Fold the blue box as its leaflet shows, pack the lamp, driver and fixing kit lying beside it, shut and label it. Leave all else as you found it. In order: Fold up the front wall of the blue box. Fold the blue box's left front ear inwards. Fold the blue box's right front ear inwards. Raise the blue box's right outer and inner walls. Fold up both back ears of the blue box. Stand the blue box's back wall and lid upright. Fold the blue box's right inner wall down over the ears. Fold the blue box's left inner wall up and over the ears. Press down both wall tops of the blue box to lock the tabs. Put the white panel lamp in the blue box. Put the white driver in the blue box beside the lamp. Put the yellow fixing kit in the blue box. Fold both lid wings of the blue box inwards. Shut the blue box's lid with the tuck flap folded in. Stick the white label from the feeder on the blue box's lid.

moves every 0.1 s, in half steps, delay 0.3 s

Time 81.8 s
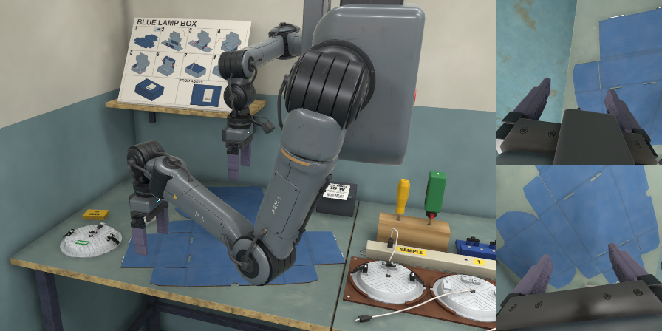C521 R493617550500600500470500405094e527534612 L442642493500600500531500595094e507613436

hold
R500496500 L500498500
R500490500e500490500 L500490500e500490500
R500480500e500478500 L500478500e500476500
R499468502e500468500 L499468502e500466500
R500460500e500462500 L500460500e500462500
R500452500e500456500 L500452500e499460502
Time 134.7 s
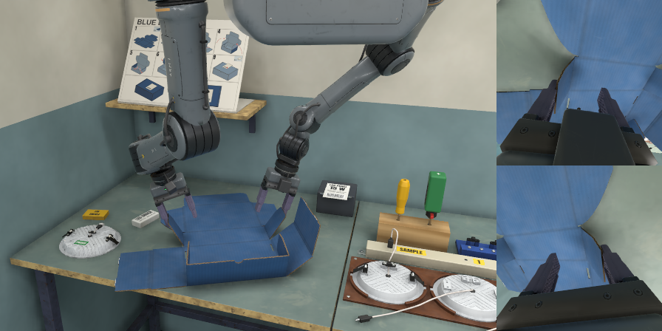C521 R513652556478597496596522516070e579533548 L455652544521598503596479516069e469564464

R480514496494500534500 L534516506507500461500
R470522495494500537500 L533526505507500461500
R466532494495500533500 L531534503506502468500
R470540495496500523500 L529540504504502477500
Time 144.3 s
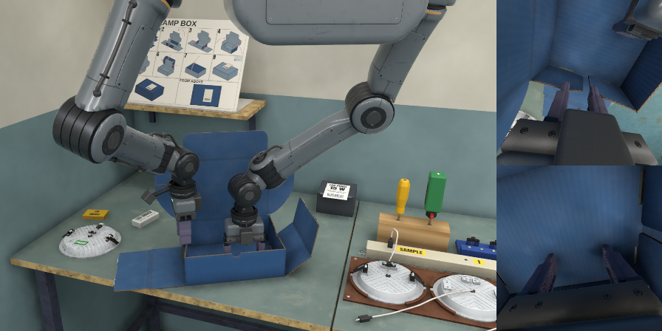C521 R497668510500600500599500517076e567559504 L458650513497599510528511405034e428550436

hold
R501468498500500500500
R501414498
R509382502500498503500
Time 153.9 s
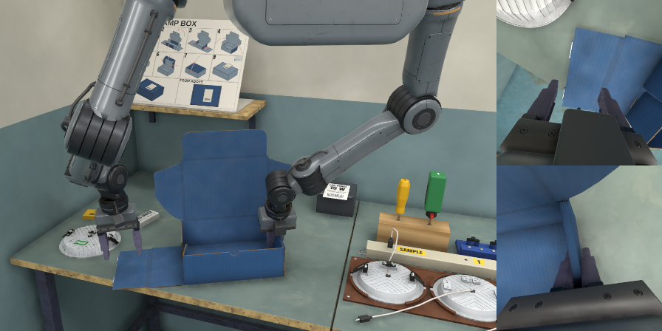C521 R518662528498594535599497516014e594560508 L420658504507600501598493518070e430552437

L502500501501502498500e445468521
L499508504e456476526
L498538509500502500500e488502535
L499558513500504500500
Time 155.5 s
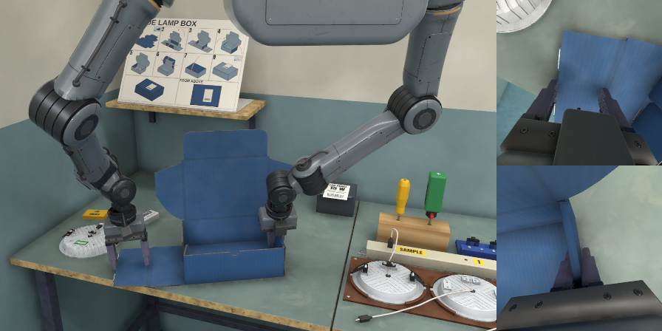C521 R518663528498594535599497516014e594560508 L423664506506600501599494515071e417547445

L496474499
L464522495
L460560494
L470578495
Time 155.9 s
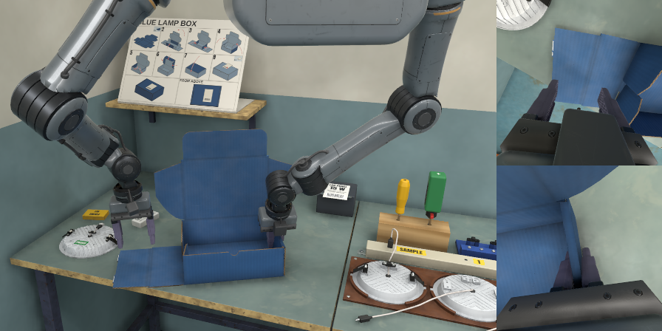C521 R518662528498594535599497515014e594560508 L428649507506600501599493515070e414543440

L483570498
L493550499
L500532500
L506518500
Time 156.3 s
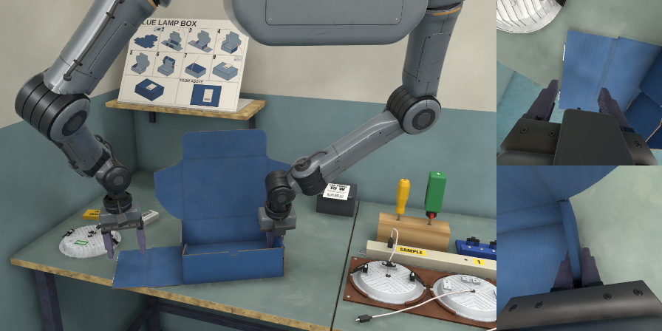C521 R518662528498594535599497516014e594560508 L421662506507600501599493515070e417547446

L516506503
L521498503501500496500
L519486503503500484500
L510472501505500473500e478484504
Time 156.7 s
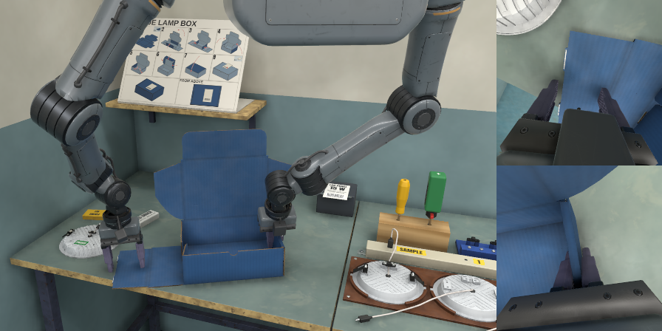C521 R518662528498594535599497516014e594560508 L421668506507600501599493515070e420549448

L507462501505500464500e471480509
L507454501505500464500
L514442502505500473500
L524434503503500481500
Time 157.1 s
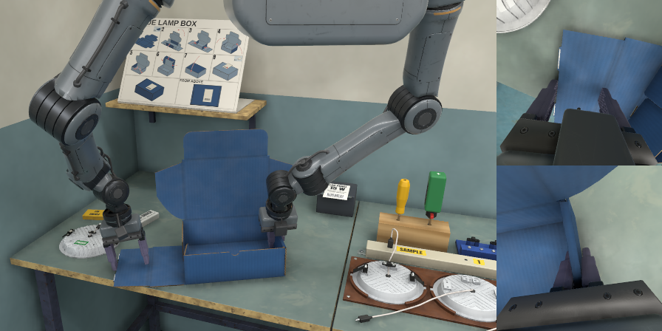C521 R518663528498594535599497516014e594560508 L423664506520598503597480515072e416546449

L536434505502500486500
L547436507501500490500
L562436508500500497500
L572438509499500507487
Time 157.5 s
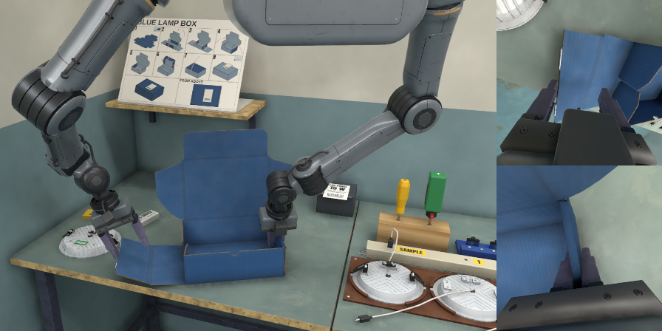C521 R518663528498594535599497516014e595560508 L426651507536593506592463514071e411542444

L583448511496500520500
L587460512495500530465
L586476514495500536500
L573488510493500539460
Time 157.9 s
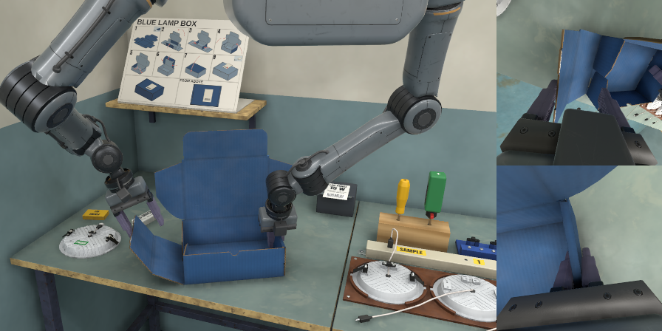C521 R518663528498594535599497515014e594560508 L439638509533594505593466515071e412540439

L554498508493500539460
L533502505496500539460
L509500502495500536466
L496498499495500530500e565534511
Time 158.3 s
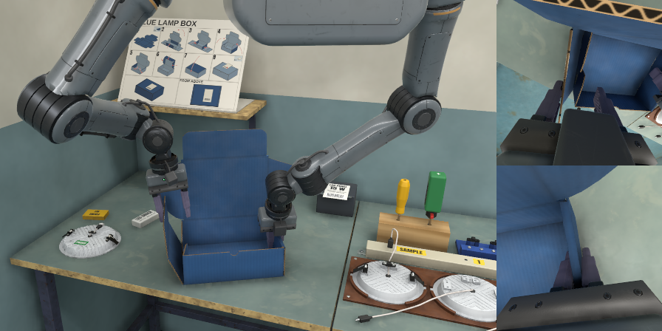C521 R518662528498594535599497516014e594560508 L456633511506600500599494515041e421549445

L500500500496500520500
L506500500498500511500
L503498500
hold
